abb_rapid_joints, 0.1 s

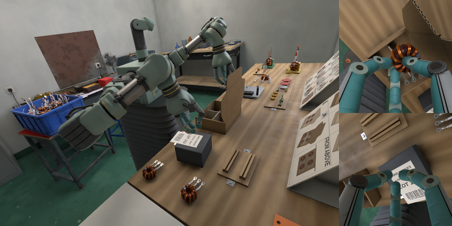R joints 86 67 -60 125 -123 113 -4, 435 -288 154, 30 20 -93, -85 -38 -36, 13, tips 0 -14 147, 13 7 147, -13 8 147. L joints 124 27 -102 112 -103 100 38, 452 98 191, 19 4 -98, 96 -21 17, 14, tips 0 20 146, 12 -8 145, -10 -6 145. Torso joints 257. Base. Camera 650 -725 472, -52 73 -46, 85 50 -16
T_ROB_R: MoveAbsJ [86.0,66.8,-60.3,125.0,-122.7,113.4,-3.8], vmax, fine, tool0;
T_ROB_R: g_MoveTo 13.3;
T_ROB_R: Set_thumb [0.0,-14.4,146.6];
T_ROB_R: Set_index [12.6,7.5,146.7];
T_ROB_R: Set_middle [-12.7,7.6,146.9];
T_ROB_L: MoveAbsJ [123.6,27.4,-102.5,111.7,-103.1,100.3,37.5], vmax, fine, tool0;
T_ROB_L: g_MoveTo 14.3;
T_ROB_L: Set_thumb [0.0,19.5,146.3];
T_ROB_L: Set_index [11.7,-7.6,145.0];
T_ROB_L: Set_middle [-10.1,-6.4,145.3];
Set_torso [256.8];
Set_base [0.0,0.0,0.0];

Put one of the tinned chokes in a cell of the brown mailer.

T_ROB_R: MoveAbsJ [86.0,66.9,-60.3,125.1,-122.6,113.4,-3.8], vmax, fine, tool0;
T_ROB_R: g_MoveTo 13.4;
T_ROB_R: Set_index [12.4,7.5,146.7];
T_ROB_R: Set_middle [-13.2,7.2,147.1];
T_ROB_L: MoveAbsJ [119.3,14.4,-103.7,107.8,-105.3,100.7,49.5], vmax, fine, tool0;
T_ROB_L: g_MoveTo 0.0;
T_ROB_L: Set_thumb [0.0,2.0,138.1];
T_ROB_L: Set_index [4.2,4.9,138.5];
T_ROB_L: Set_middle [-2.6,9.5,136.8];
Set_base [-0.1,0.0,0.0];
